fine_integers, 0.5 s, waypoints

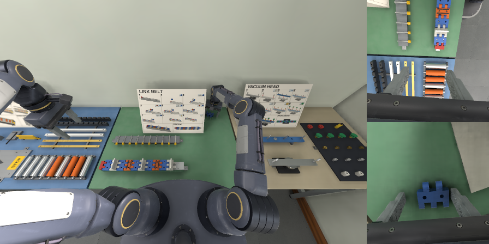R 667 -214 17, 0 0 -100, 31 95 0, 82. L 320 438 340, 0 0 -100, -100 4 0, 67. Base. Head 0 53. Camera 48 1 740, 60 0 -80, 0 -100 0
66670,-21386,1689,-4885,-31005,61,8187,31994,43829,33967,21697,-22680,-50,6664,0,0,0,-3,9252

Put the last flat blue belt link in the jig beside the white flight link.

66692,-21411,1647,-4890,-31016,58,4387,31999,43823,33969,21702,-22683,-45,6664,-7,15,2,26,9231
